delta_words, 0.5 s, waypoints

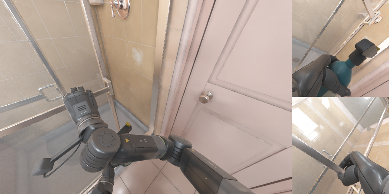R -247 246 264, -53 51 67, -32 -86 40, 11, tips 9 38 121, 15 63 125, 3 65 126, -14 67 122, -28 60 109. L -91 506 221, 67 19 72, 73 2 -68, 75, tips 15 5 124, 21 -84 125, 4 -85 126, -13 -88 122, -28 -87 109. Base. Head -9 29. Camera 486, 2 63 78, 100 -3 0

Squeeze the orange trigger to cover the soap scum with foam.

R left 69 up 1 near 73 tipaway 1 ccw 1 close 11t511531484i504475490m501486494r501493498l500500500 L left 2 up 1 near 1 close 15t500462501i499524497m501514497r500504500l503506501 B500500501 E500500
